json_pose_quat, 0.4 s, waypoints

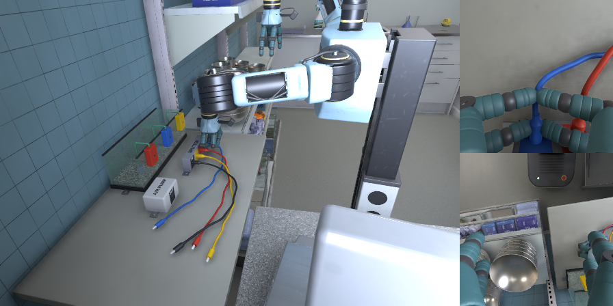R 317 -141 1245, 0 0 -100, 0 100 0, 112, tips 19 -66 131, 19 66 131, -19 66 131, -19 -66 131. L 476 93 923, -1 0 -100, -15 99 0, 0, tips 19 7 107, 19 -7 109, -19 -11 107, -19 11 107. Base. Camera 51 945 1465, 33 -79 -51, -93 -36 -5
{"right": {"position": [0.317, -0.141, 1.245], "rotation": [0.001, 0.000, -1.000, 0.000], "gripper": 0.112, "thumb": [0.019, -0.066, 0.131], "index": [0.019, 0.066, 0.131], "middle": [-0.019, 0.066, 0.131], "ring": [-0.019, -0.066, 0.131]}, "left": {"position": [0.476, 0.093, 0.923], "rotation": [0.004, 0.077, -0.997, 0.000], "gripper": 0.000, "thumb": [0.019, 0.007, 0.107], "index": [0.019, -0.007, 0.109], "middle": [-0.019, -0.011, 0.107], "ring": [-0.019, 0.011, 0.107]}, "base": [0.000, 0.000, 0.000]}

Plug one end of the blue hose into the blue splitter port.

{"left": {"rotation": [0.003, 0.077, -0.997, 0.000], "gripper": 0.023, "thumb": [0.019, 0.019, 0.110], "index": [0.019, -0.020, 0.109], "middle": [-0.019, -0.020, 0.110], "ring": [-0.019, 0.019, 0.110]}}
